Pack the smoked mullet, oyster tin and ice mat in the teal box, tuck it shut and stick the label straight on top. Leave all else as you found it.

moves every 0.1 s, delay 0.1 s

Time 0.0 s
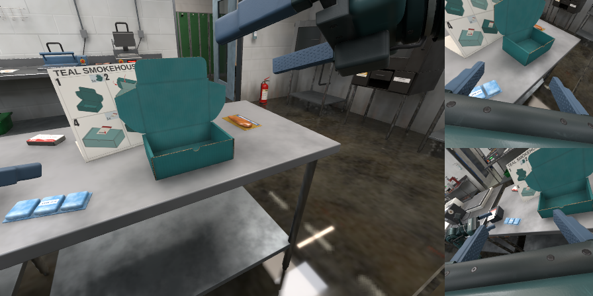C529 R507505319423531556564533569110e596543309 L419543319538534586591503458110e379590241 E491529

hold
R500497500 L500497500
R500491500e500491500 L500491500e500491500
R500482500e500482500 L500482500e500482500
R500475500e500476500 L500476500e499476500
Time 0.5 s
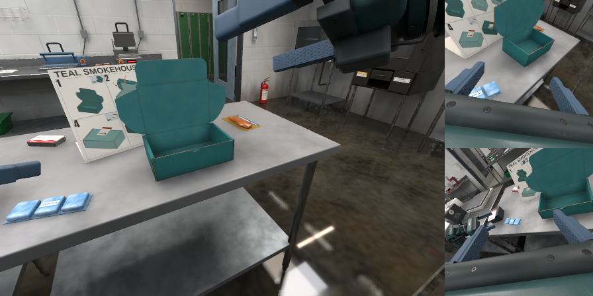C529 R507505319423531556564533569110e596543310 L419543319538534586591503458110e379590241 E491529

R500474500e499475501 L500475500e498475502
R500476500e499477501 L500476500e498476502
R500480500e500480500 L500479500e500479500
R500482500e501482500 L500482500e502482498
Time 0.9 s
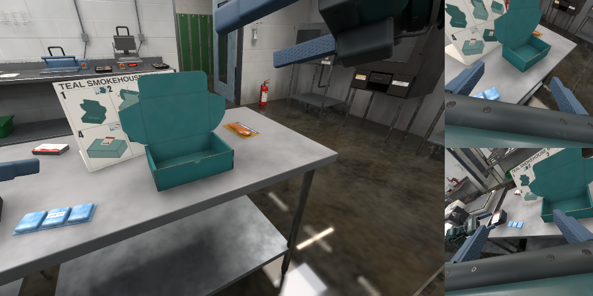C529 R507504319423531556564533569110e596542310 L419542319538534586591503458110e378588242 E491529

R500488500e503486499 L500487500e504487497
R500495500
hold
hold
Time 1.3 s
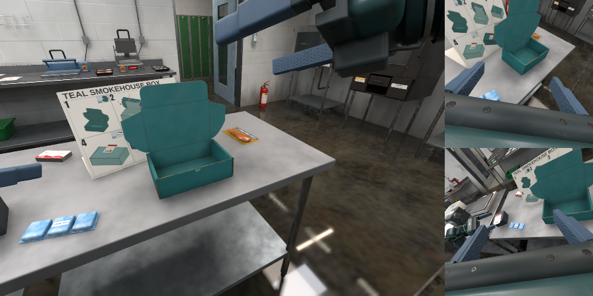C529 R507506319423531556564533569110e596543309 L419544319538534586591503458110e379591241 E491529

hold
hold
L503505503495500502500
L506511506489500504500
L508516508484500507500
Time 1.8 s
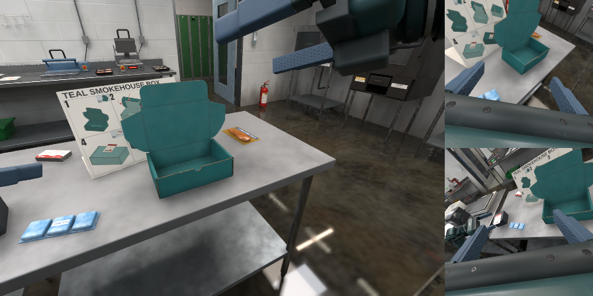C529 R507505319423531556564533569110e596543309 L420545319538539584591503458110e377586242 E491529

L510519509481500508500
L510521510479500508500
L510521509479500508500
L508517507482500507500
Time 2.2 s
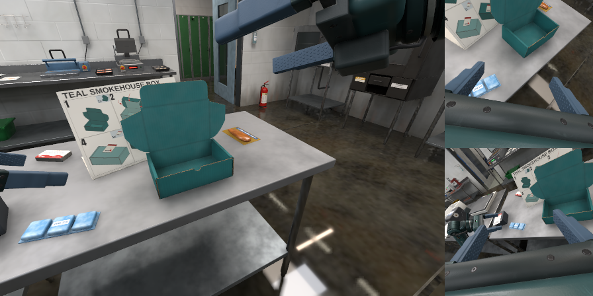C529 R507505319423531556564533569110e596543309 L424553324532564570590501457110e373573252 E491529

L507513506487500506500
L504507503493500503500e502491511
hold
hold
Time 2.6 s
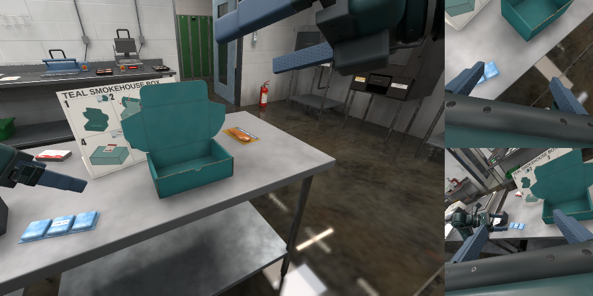C529 R507505319423531556564533569110e596543309 L427558325527577558590500457110e374570257 E491529

L500500500500500500500
hold
Le493489492
Le487477485
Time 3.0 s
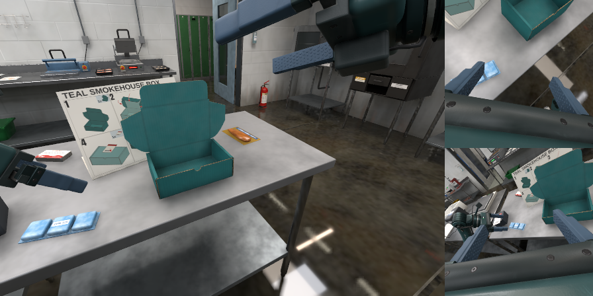C529 R507506319423531556564533569110e596543309 L427558325527577558590500457110e373568256 E491529

Le485472481
Le487473481
L499499500e489474482
Le492476485
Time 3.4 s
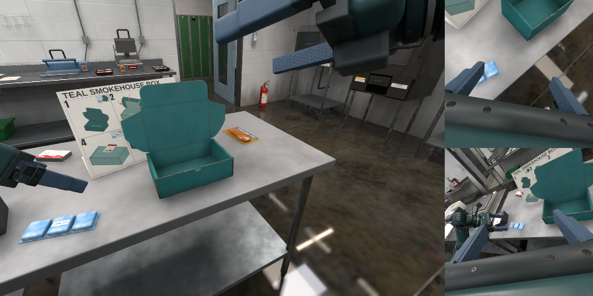C529 R507506319423531556564533569110e596543309 L427558325527577558590500457110e368557249 E491529

Le494477487
Le495480488
L500500500e496482490
Re500501500 Le497483490
